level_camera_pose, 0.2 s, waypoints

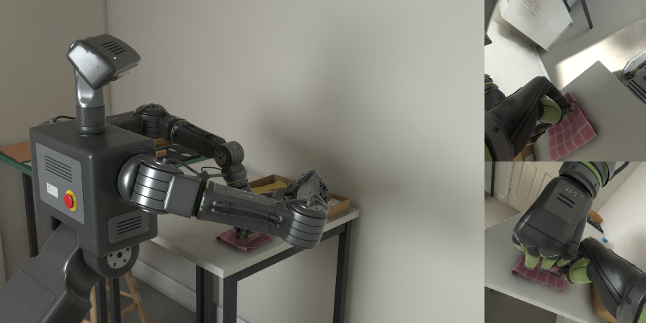R 62 711 1586, -25 96 12, -66 -26 70, 0, tips 16 39 125, 20 55 126, 4 50 127, -13 47 122, -28 49 109. L 8 712 1532, -12 97 22, -67 -24 70, 0, tips 11 -37 125, 17 -51 125, 4 -50 126, -13 -48 122, -28 -49 109. Base. Camera 753, 1 31 95, 100 -2 0
R515678646475596512434474570000t500500500i500500500m500500500r500500500l500500500 L502678633488597522433476570000t500500500i500500500m500500500r500500500l500500500 B500500500

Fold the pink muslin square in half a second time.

R515679647475596512434474570000t502526489i500486494m500490495r500501500 L502679633488597522433476570000t506475491i502515494m500506497r500499500
